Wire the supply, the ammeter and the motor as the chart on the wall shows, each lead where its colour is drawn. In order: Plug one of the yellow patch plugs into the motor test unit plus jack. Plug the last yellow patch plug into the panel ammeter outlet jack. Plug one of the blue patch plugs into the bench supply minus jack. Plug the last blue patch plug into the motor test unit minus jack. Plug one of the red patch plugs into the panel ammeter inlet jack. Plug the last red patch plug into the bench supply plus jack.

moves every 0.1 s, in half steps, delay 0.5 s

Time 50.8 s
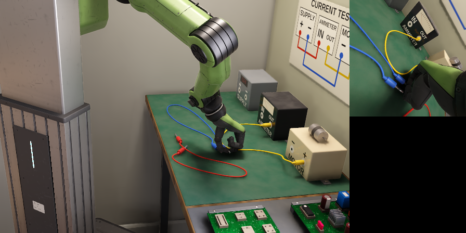C525 R550666533500595469593511536000t518539605i519555607m507544569r490540561e525564486

R526456562484450493500
R533470576486430499500
R537488576489422505500t501505498i501494496m500501499r500501499
R536504562493426507500t501507498i502492496
R531518542501438509500t501508497i502491495r500501499
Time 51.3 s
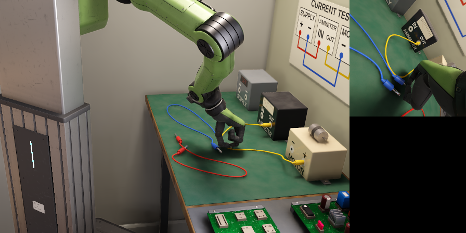C525 R552658538510592463587510548000t518539605i519555607m507544565r490541557e532559491

R527528521506450510500t501510495i502490493
R526532505512462509500t501511494i501488492
R527534495517472508500t502512493i502487491
R525532492520480506500t502513492i502486490
R521526492522484505500
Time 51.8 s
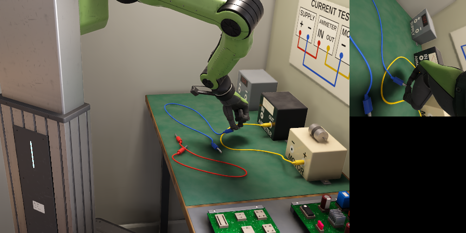C525 R561655554529589466546518587000t518540606i520555608m507545563r490543556e541551501

R513520494521488504500t502511494i503488491
R510516496518490503500t501506497i502491494
R505512497514494501500t501505498i502493495
Rt501506497i502492494
Rt500505498i501494496
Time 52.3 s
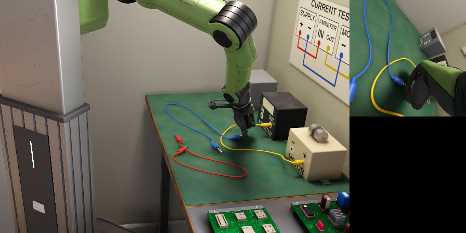C525 R569664555529595490516506599000t518540605i519555608m507545563r490543555e534560494

hold
hold
R500498500500500500500t500503499i500496498
R501496502t501500500i500499500
R501496502498500501500t500499500i500501500
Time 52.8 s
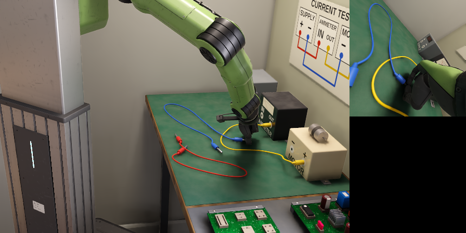C525 R570667555528596501511496599000t518539606i520555607m507545563r490543555e530565492

Rt500498500i500503500
R498500501500500500500t500496499i500504499
Rt500493500i500507500m500499502r500499502
R500500500t500491501i499508500m500499506r500499505
Rm499500507r500499506
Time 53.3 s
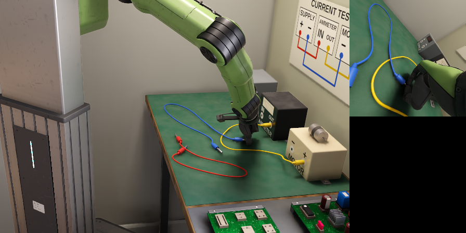C525 R570666555528596500511496599000t518538606i519555608m507545563r490543555e531564492

Ri499504500m499500506r500499505
Rm500500506r500499505
R498496501497504499500i499501500r500499504
R498492504491508501500
R494488506487516501500
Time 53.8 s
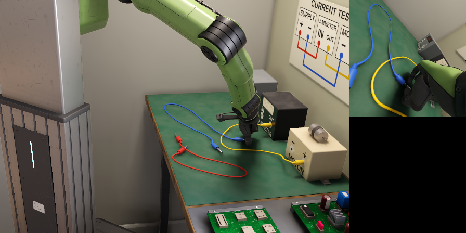C525 R570666555528596500511497599010t518529607i518565607m507544568r490542560e531564492

R491484508485524498500r500500501
R486476511486534497500
R480468513489544497500
R479464515498556497500
R482460516509566495500
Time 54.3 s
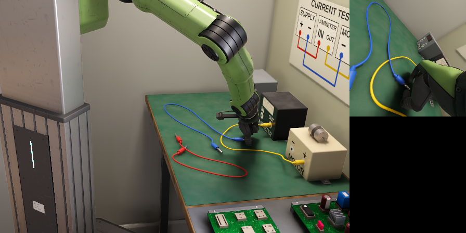C525 R569665556527596493518502598012t518528607i517567607m507544574r490540565e533561494

R487456513518576496500
R488454507528586497500
R488460503536592494500
R488472496542594496500
R488482488545594496500
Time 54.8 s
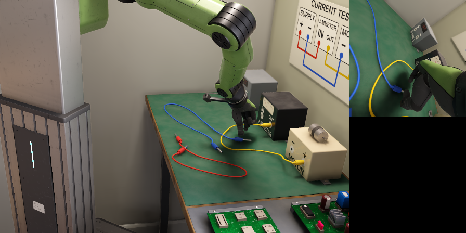C525 R565658558523595478553507584013t518528607i517567607m507544574r490540566e536558496

R486490485545596496500
R483500484545594496500
R482506485545594496500
R483512487544594494500
R479516489541596494500
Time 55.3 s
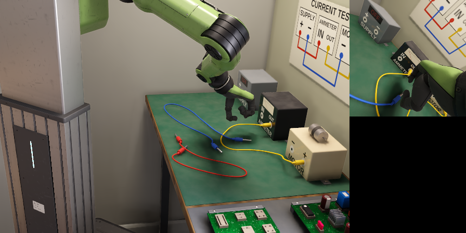C525 R561648559513599497599487509013t518528607i517567607m507544574r490540566e529568493

R480518494534590494500
R480520498528580492500
R484518500524568493500
R487516501516558492500
R492512502510538496500
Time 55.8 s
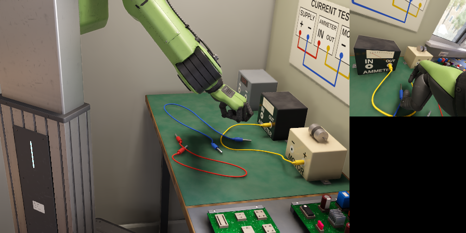C525 R557649557524595520574496432013t518528607i517567607m507544574r490540566e514590495

R497506502503516498500
hold
hold
R513508502497504502500
R526518500492508502500
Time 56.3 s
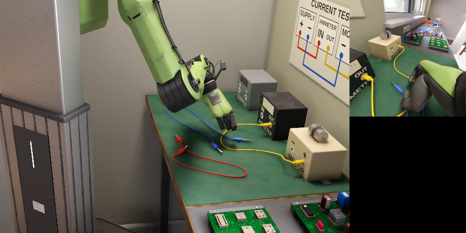C525 R553654557543588518515513402013t518528607i517567607m507544574r490540566e506604505

R531528500490512506500
R529534501489512509500
R522534501492512510500
R513532499494512509500
R506528499495510508500
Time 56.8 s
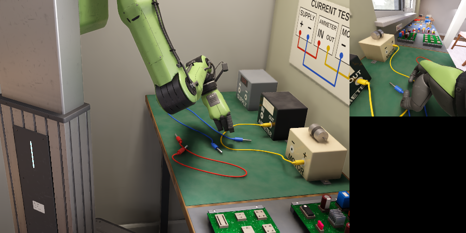C525 R554655557544589516512512401013t518528607i517567607m507544574r490540566e506605508

R502524499497506507500t499504499i500496500
R500516500498504504500t500505499
R500512500i501495501
R500506500500500500500i500495500
Ri501495500
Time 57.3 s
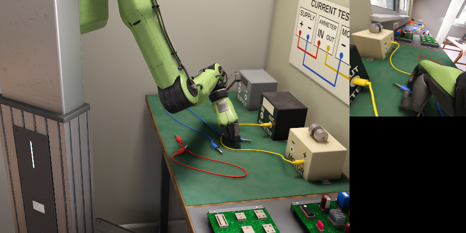C525 R560664556538593504500504400013t518528607i517567607m507544574r490540566e507610518

Rt500501500i501495500
Rt499499500i500498500
Rt500504498i500496498m500500499r500500499
Rt501510495i502491494m500500497r500500497
R500500500t502515493i503487492
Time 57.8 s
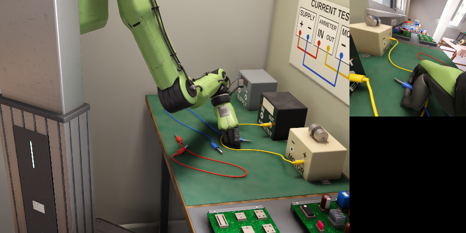C525 R560668556535594502497503400004t518532606i518560608m507544574r490540566e507610520

R500492500t501509496i501492495m500500497r500500497
R498482501499498498500t501505499i501494498m500500497r500500497
R498472504503494493500m500500497
R497464511508488490500m500500497r500500497
R495454526513484490500t501506497m500500497
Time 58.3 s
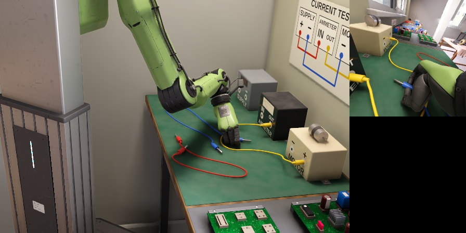C525 R560668556535594502498503400001t518535605i519557607m507544571r490540564e507610520

R491446547517482490500m500500497r500501497
R488446576524482493500
R487454597527484498500m500500497r500501498
R487466609528486504500
R488478615526490508500m500501498r500501499
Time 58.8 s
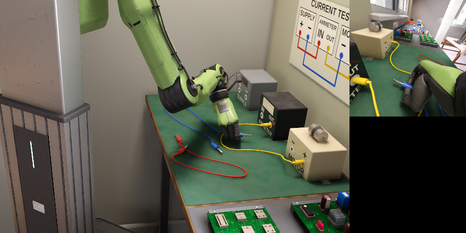C525 R560661558540592507504506400002t518534606i519558608m507544567r490540560e508608515

R491488616523492511500
R492496617522494513500
R496506615518494515500
R499518609516494514500
R505532596513496513500i501493496r500501499
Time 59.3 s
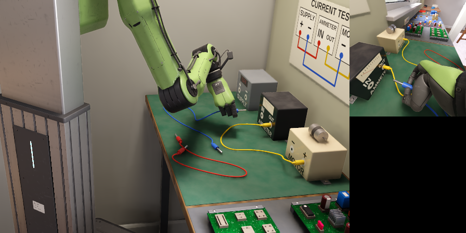C525 R557649582539586533518528406002t518534606i519558608m507544563r490542557e507612526

R512540577509498511500t501508496i501492495
R522538555506500506500t501510495i502490494
R526530535504500502500t501511495i502489494
R518516517t502512494i503488493
R506504506t502514493i503487492
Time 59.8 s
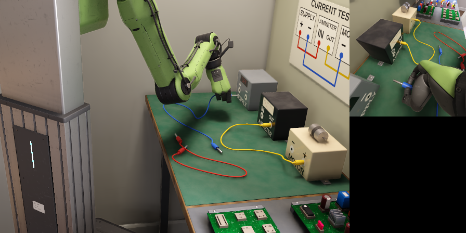C525 R556650613526583550518546413002t518534606i519558608m507545562r490543556e504616551

Rt502512494i502488493
Rt501507497i501492496
Rt501505498i499494497
Rt502505497
hold
